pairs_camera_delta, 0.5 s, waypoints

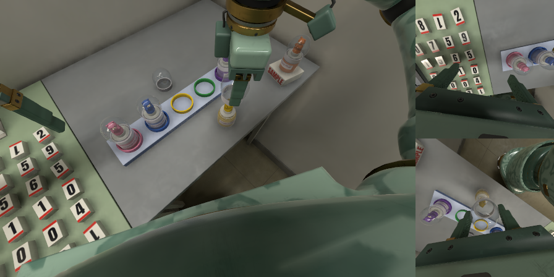R 55 -106 311, -1 40 92, -4 92 -40, 59. L -315 -7 253, 0 39 92, 96 -27 11, 110. Base. Camera 1192, 0 -40 -92

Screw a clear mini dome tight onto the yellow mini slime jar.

R: position x=+17 y=-9 z=+9 rotation rx=-0.2 ry=-4.3 rz=-10.7 grip=-10 | L: position x=+0 y=+0 z=+0 | base forward=+0 left=+0 turn_left=+0.0
